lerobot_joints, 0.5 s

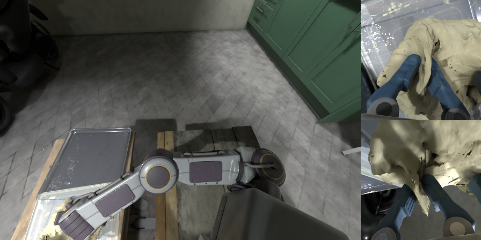R joints 101 -23 61 48 42 0 139, 514 154 79, 55 33 -76, -53 85 -1, 2. L joints 113 45 58 100 51 16 142, 511 248 81, 58 1 -81, 0 -100 -1, 2. Torso joints 108. Base. Camera 192 -62 640, 25 -48 -84, -89 -46 0
{"right_j1.pos": 101.0, "right_j2.pos": -23.4, "right_j3.pos": 60.7, "right_j4.pos": 47.8, "right_j5.pos": 42.4, "right_j6.pos": 0.1, "right_j7.pos": 139.3, "right_grip.pos": 3, "left_j1.pos": 112.6, "left_j2.pos": 44.6, "left_j3.pos": 57.8, "left_j4.pos": 100.5, "left_j5.pos": 50.7, "left_j6.pos": 16.3, "left_j7.pos": 142.4, "left_grip.pos": 3, "t1.pos": 108.1, "forward.pos": 0.0, "left.pos": 0.0, "turn_left.pos": 0.0}

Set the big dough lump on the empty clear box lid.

{"right_j1.pos": 91.5, "right_j2.pos": -22.1, "right_j3.pos": 65.0, "right_j4.pos": 44.9, "right_j5.pos": 41.7, "right_j6.pos": 8.0, "right_j7.pos": 130.8, "right_grip.pos": 0, "left_j1.pos": 106.1, "left_j2.pos": 44.1, "left_j3.pos": 55.5, "left_j4.pos": 99.3, "left_j5.pos": 43.7, "left_j6.pos": 21.0, "left_j7.pos": 140.4, "left_grip.pos": 0, "t1.pos": 111.0, "forward.pos": -0.2, "left.pos": -0.2, "turn_left.pos": 0.0}
